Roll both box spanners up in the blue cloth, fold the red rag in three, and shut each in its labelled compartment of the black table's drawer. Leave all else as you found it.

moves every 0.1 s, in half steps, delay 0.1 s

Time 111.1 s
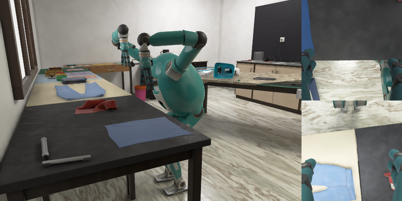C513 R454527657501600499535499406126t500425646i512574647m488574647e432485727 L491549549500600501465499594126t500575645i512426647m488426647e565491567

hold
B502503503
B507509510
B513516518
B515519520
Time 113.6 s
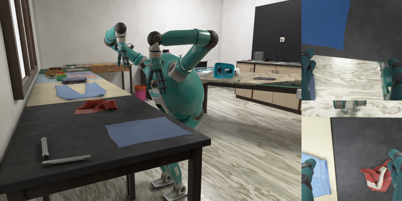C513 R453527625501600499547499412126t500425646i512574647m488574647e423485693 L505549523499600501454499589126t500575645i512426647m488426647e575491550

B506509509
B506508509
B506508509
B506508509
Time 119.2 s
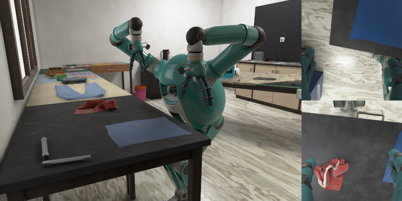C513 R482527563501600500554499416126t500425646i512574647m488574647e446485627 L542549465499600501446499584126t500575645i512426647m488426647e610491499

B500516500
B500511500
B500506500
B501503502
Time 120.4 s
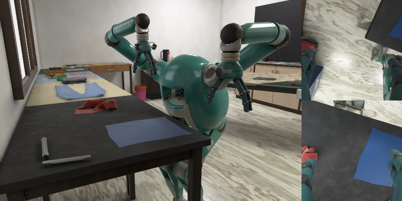C513 R493527526501600499569499428126t500425646i512574647m488574647e445485583 L570549442499600500431499573126t500575645i512426647m488426647e631491487

B536531577
B536531577
B536531576
B534530572
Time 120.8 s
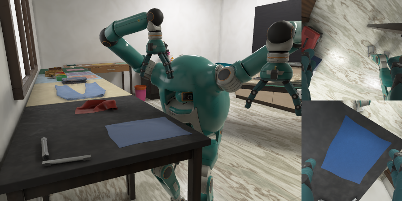C513 R508527492501600500584499445126t500425646i512574647m488574647e449485536 L603549428499600500416499555126t500575645i512426647m488426647e652491486

B532527568
B528524559
B524520551
B520516540
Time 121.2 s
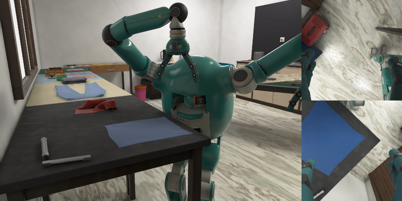C513 R529527466501600500593499463126t500425646i512574647m488574647e462485497 L634549422499600500407499537126t500575645i512426647m488426647e670491489

B514511529
B508506516
hold
hold
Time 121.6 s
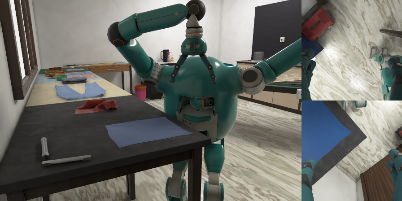C513 R540527455501600500596500472126t500425646i512574647m488574647e470485480 L649549421499600500404499528126t500575645i512426647m488426647e678491491

hold
hold
hold
hold
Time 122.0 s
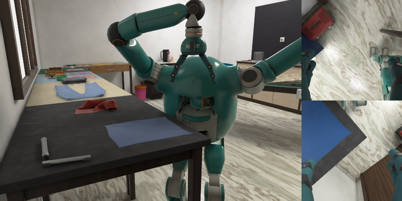C513 R539527456501600500596499472126t500425646i512574647m488574647e470485480 L648549422499600500404499528126t500575645i512426647m488426647e678491491

hold
hold
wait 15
R484504498500498500500t500506500i500494500m500494500 L494500502t500493500i500507500m500507500
R466510497500494500500t500512500i500488500m500488500 L486502504498500500500t500488500i500512500m500512500
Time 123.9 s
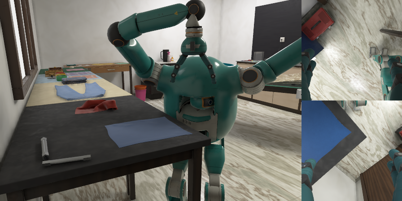C513 R539527456501600500596499472126t500425646i512574647m488574647e470485480 L648549422499600500404499528126t500575645i512426647m488426647e678491491

R436518492500490500500t500511500i500489500m500489500 L474504507496500500500t500489500i500511500m500511500
R412526490500486500500t500509499i500490499m500490499 L466504511494498500500t500491500i500511500m500511500
R396530489500484500500t500507500i500489500m500489500e421536534 L460506513494498500500t500493500i500511500m500511500
R394530489502482500500t500506500i500489500m500489500e425534540 L458506513494500502500t500494500i500511500m500511500
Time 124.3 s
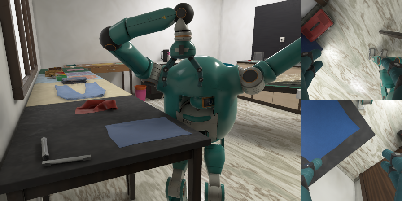C513 R527531454501600500598499479105t500438646i512560647m488560647e459490483 L644550423499600497404500528106t500562646i512439647m488439647e678490492

R392532487502482502500t500506500i500488500m500488500e429536544 L458506513494500502500t500494500i500511500m500511500
R392532487500482502500t500507499i500489497m500489497 L460506513494500502500t500494499i500511497m500511497
R392532487500482502500t500507500i500489493m500489493 L460508513494498500500t500493499i500511493m500511493
R392530487500482500500t500508500i500487487m500487487 L458506513494498500500t500492500i500512487m500512487
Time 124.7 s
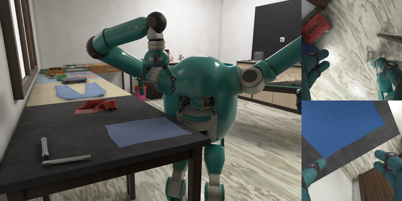C513 R503537451501600500600499492083t500446646i512546646m488546646e443499493 L634551426498600493404500527084t500554646i512454646m488454646e677489493

R392530487500484500500t500509498i500488487m500488487 L458508511494500502500t500491498i500512487m500512487
R394530489500484502500t500509494i500489491m500489491e461524551 L458508511494500502500t500491494i500511491m500511491
R394530489500482502500t500509490i500491496m500491496e467520549 L458506513494500500500t500491491i500510496m500510496
R392530487500482502500t500511487i500498499m500498499e473522541 L458506513494500500500t500489487i500502498m500502498
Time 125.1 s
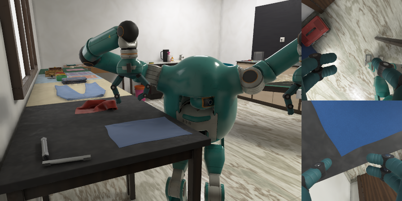C513 R480544448501600500600499505056t500457643i512530632m488530632e433506504 L625552429498599488404501526057t500543643i512469632m488469632e676489491

R392532487500482500500t500511489i500496499m500496499e477522537 L458508513494500502500t500489489i500504499m500504499
R392532487500482500500t500509494e481518533 L458508511494498502500t500491494
R392530487500482502500t500506498 L458506513492498502500t500494498
R392530487500482502500t500500502i500499500m500499500 L456506513494500502500t500500502i500501500m500501500
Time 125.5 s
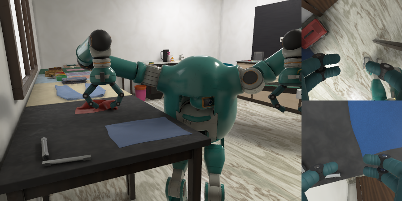C513 R456551445501600500598499519037t500470630i512525630m488525630e427510512 L616554431498599483403502526038t500530630i512475630m488475630e675487488

R392530487500482502500t500500502i500495499m500495499 L456506513494500500500t500501502i500505499m500505499e489498478
R394530487500482500500t500503499i500500501m500500501 L458508511494500500500t500497499i500501500m500501500e489500474
R394530487500482500500i500501500m500501500 L460508511494500502500i500499500m500499500e480488483
R392530487498482502500t500503499 L458506513494500502500e474480487
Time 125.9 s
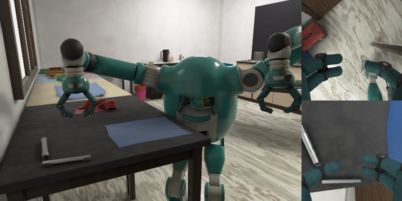C513 R433557442501600501595499532032t500472631i512522630m488522630e425514515 L607555434498598478403504525034t500529631i512478630m488478630e671486484

R396530487498482502500t500501500i500501500m500501500 L458506513494500502500e474484483
R404528487500484502500 L462506511494500502500e474490481
R430522490500488502500 L472506507e482492486
R456514493500492502500 L482504506498500502500e488498490
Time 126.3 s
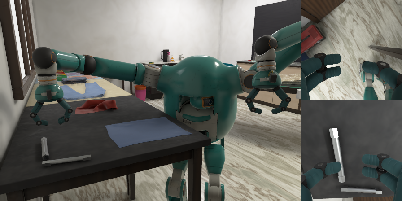C513 R410564440501600500590499543032t500475630i512524630m488524630e426517512 L598556437498596474403504524033t500525629i512476630m488476630e666482481

R480504495 L492500504e496500494
L498500502e500502498
L500500500500500500500e500502498
hold
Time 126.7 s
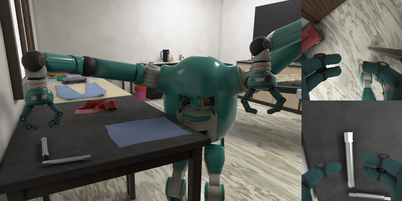C513 R404566439500600501589500546032t500475630i512524630m488524630e426518510 L595557437497596473403504524033t500525629i512476630m488476630e664481480

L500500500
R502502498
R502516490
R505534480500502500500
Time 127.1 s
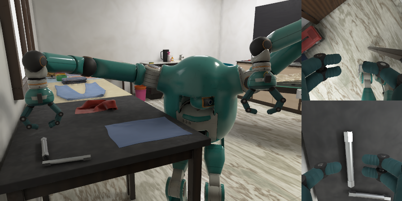C513 R405566439500600500589500546032t500475630i512524630m488524630e426518510 L595557437497596473403504524033t500525629i512476630m488476630e664481479

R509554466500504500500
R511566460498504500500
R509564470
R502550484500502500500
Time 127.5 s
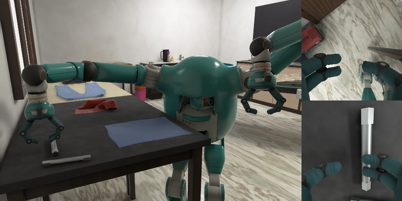C513 R407578432500600500590500544032t500475630i512524630m488524630e428523504 L595557437497596473403504524033t500525629i512476630m488476630e664482479

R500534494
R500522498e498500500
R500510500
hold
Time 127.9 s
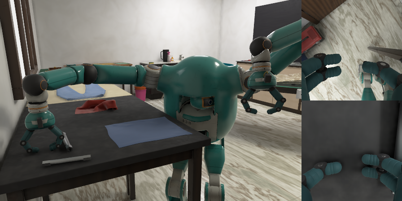C513 R407584430500600500590500544031t500475629i512524630m488524630e428526502 L596557438497596473403504524033t500525629i512476630m488476630e664481479

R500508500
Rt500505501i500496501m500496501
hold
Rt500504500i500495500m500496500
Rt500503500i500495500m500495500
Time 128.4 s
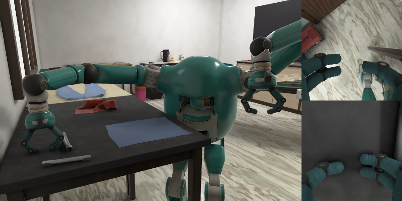C513 R407584430500600500590500544024t500479629i512521630m488520630e428525502 L596557437497596473403504524033t500525629i512476630m488476630e664481479

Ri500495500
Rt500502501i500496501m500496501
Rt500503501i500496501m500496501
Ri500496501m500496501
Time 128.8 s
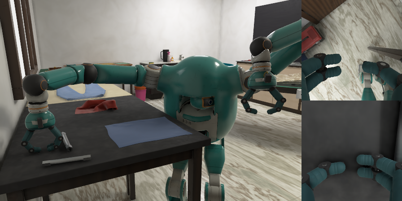C513 R407584430500600500590500544017t500481629i512515630m488516630e428525502 L596557437497596473403504524033t500525629i512476630m488476630e664481479

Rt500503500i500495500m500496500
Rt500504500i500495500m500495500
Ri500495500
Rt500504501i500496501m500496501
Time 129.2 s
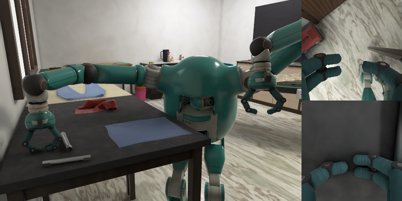C513 R407584430500600500590500544007t500486629i512510630m488511630e428525502 L596557437497596473403504524033t500525629i512476630m488476630e664481479

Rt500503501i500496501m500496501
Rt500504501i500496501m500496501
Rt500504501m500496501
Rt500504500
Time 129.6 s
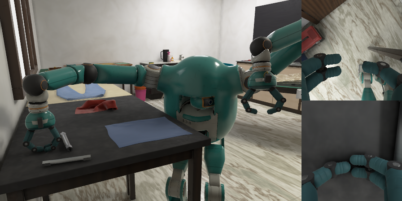C513 R407584430500600500590500544000t500490629i512505630m488506630e428525502 L596557437497596473403504524033t500525629i512476630m488476630e664481479

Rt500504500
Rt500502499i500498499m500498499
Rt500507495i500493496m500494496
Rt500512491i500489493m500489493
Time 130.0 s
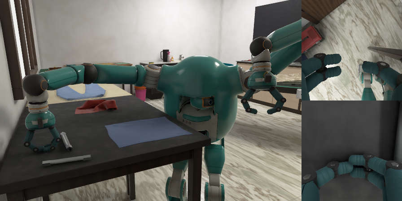C513 R407584430500600500590500544000t500494629i512503630m488504630e428525502 L596557437497596473403504524033t500525629i512476630m488476630e664482479

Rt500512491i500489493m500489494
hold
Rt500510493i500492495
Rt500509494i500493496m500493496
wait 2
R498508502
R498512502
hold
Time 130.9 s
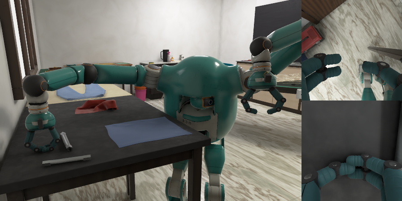C513 R407585430500600500590500544000t500497626i512500628m488500627e428526502 L596557437497596473403504524033t500525629i512476630m488476630e664481479

R498512500t500510494i500492496m500492496
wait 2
R498498502t500507495i500495497m500495497
R498482502t500496500i500506501m500506501
R500462502t500483503i500515502m500515502
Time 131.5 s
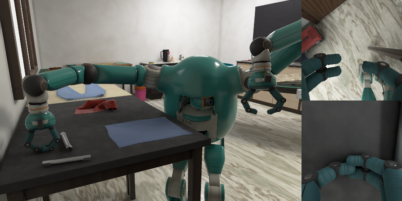C513 R407584430500600500590500544000t500496626i512501628m488501628e428526502 L595557437497596473403504524033t500525629i512476630m488476630e664482479

R504448508t500479504i500519502m500519502
R511454524500498500500i500519502m500519502
R517468540500496500500t500491502i500512501
R523476551500494500500m500506501
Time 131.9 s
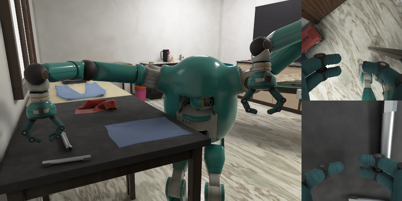C513 R408575434500600500590500545026t500477630i512520630m488520630e427522505 L596557437497596473403504524033t500525629i512476630m488476630e664482479

R525476555500492500500
R526476557500492500500t500500499
R524476557500494498500
R519482547502496498500
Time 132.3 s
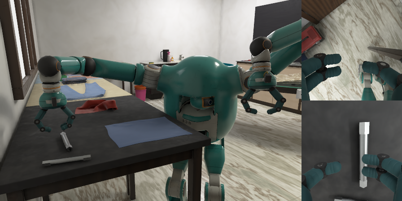C513 R414570446499600499587501549032t500475630i512524631m488524631e423519519 L595557437497596473403504524033t500525629i512476630m488476630e664482479

R513488532502496498500
R508494516
hold
hold
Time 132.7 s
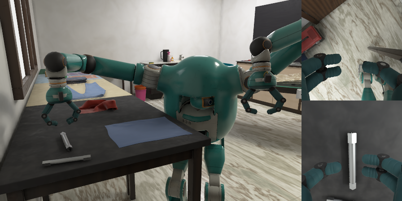C513 R416567452500600500586500551032t500475630i512524631m488524631e422517526 L595557437497596473403504524033t500525629i512476630m488476630e664482479

hold
R504516490500502500500
R511534480500504500500
R517554468500506500500e503510472
R519564463500506500500e505512466
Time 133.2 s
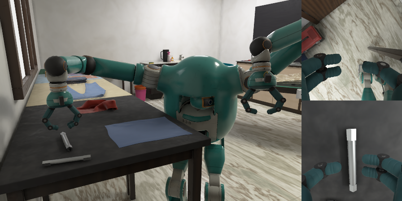C513 R418572449500600500587500550032t500475630i512524631m488524631e422518524 L595557437497596473403504524033t500525629i512476630m488476630e664481479

R515558472500506500500
R508546486
R502532496
R500524500
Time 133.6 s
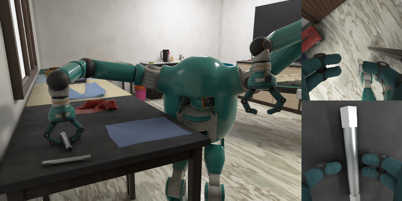C513 R420584444500600501588499547032t500475630i512524631m488524631e423521519 L595557437497596473403504524033t500525629i512476630m488476630e664482479

R500516500
Rt500505501i500496501m500496501
hold
Rt500504501i500496501m500496501
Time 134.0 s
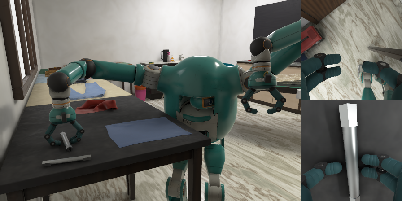C513 R420584444500600500588500547028t500477629i512522630m488522630e423521519 L596557438497596473403504524033t500525629i512476630m488476630e664482479

Rt500502501i500496501m500496501
Rt500502501i500496501m500496501
Ri500496501m500496501
Rt500503501i500496501m500496501
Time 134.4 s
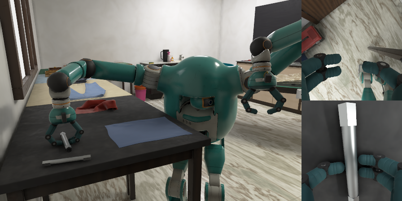C513 R420584444500600500588500547020t500480629i512518630m488518629e423521519 L596557438497596473403504524033t500525629i512476630m488476630e664482479

Rt500499501i500501501m500501501
Rt500504498i500497499m500497499
Rt500510494i500492496m500492496
Rt500514493i500489495m500489495
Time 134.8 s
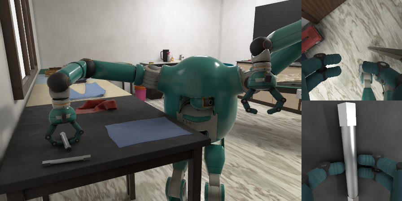C513 R421584444500600500588500547018t500481628i512516629m488516629e423521519 L596557438497596473403504524033t500525629i512476630m488476630e664482479

Rt500512494
Rt500512495i500489497m500490497
hold
Rm500489497
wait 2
R496502502
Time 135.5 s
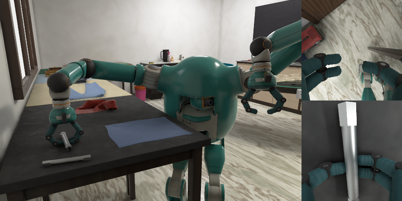C513 R421585444501600500588500547014t500483627i512515628m488515628e423521519 L596557438497596473403504524033t500525629i512476630m488476630e664482479

R496492502
R498482502
R500466500
R502442500
